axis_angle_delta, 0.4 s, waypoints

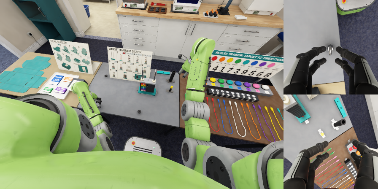R 634 -192 275, 26 0 -96, 84 -49 23, 63, tips 18 -13 146, 18 66 147, -18 66 147, -18 -13 147. L 348 454 57, 0 0 -100, -98 20 0, 25, tips 18 20 146, 18 -20 147, -18 -20 147, -18 20 146. Base. Camera 99 14 797, 49 10 -87, 19 -98 0

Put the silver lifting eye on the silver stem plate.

right gripper: 6.3; index: 0.0 0.0 0.0; middle: 0.0 0.0 0.0; ring: 0.0 0.0 0.0
left position: 0.2 -0.3 -3.7; gripper: 2.4; thumb: 0.0 0.0 -0.1; index: 0.0 0.0 0.0; middle: 0.0 0.0 0.0; ring: 0.0 0.0 0.0
base: 0.0 0.0 0.0
